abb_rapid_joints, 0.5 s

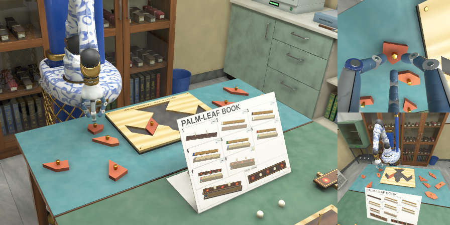R joints 3 17 -9 135 6 29 -55, 372 -60 69, 0 1 -100, 79 62 1, 32, tips 0 -24 146, 21 12 147, -21 12 146. Torso joints 534. Base. Camera 1629 -527 849, -72 48 -50, 53 85 4
MoveAbsJ [2.8,16.6,-9.2,135.1,6.3,28.5,-55.3], vmax, fine, tool0;
g_MoveTo 32.5;
Set_thumb [0.0,-24.0,146.3];
Set_index [21.0,12.4,146.9];
Set_middle [-21.0,12.4,146.2];
Set_torso [534.0];
Set_base [0.0,0.0,0.0];

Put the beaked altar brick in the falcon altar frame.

MoveAbsJ [3.3,20.0,-8.3,135.1,7.3,25.1,-55.8], vmax, fine, tool0;
g_MoveTo 23.0;
Set_thumb [0.0,-20.0,146.3];
Set_index [15.4,9.1,146.8];
Set_middle [-18.0,10.4,146.2];
Set_base [0.2,0.0,0.0];
